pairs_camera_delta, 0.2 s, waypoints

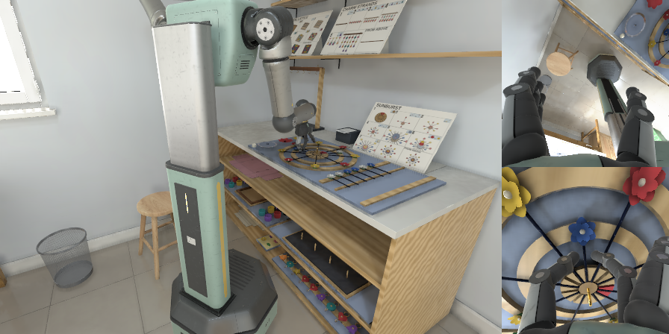R 287 -105 1466, 8 89 45, 62 -40 68, 17, tips 0 -18 145, 23 101 131, 0 17 147, -23 102 130. L -224 -600 1442, 1 92 38, 85 19 -50, 126, tips 0 76 145, 23 -74 147, 0 -74 147, -23 -74 147. Base. Camera 1308, -2 -92 -38

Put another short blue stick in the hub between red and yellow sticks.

R: position x=+2 y=-21 z=-10 rotation rx=+0.4 ry=+0.5 rz=+0.0 grip=+1 thumb thumb_x=+0 thumb_y=-1 thumb_z=+0 index index_x=+0 index_y=+3 index_z=-3 middle middle_x=+0 middle_y=+0 middle_z=+0 ring ring_x=+0 ring_y=+1 ring_z=+0 | L: position x=+0 y=+0 z=+0 rotation rx=+0.0 ry=+0.0 rz=+0.1 | base forward=+0 left=+0 turn_left=+0.0
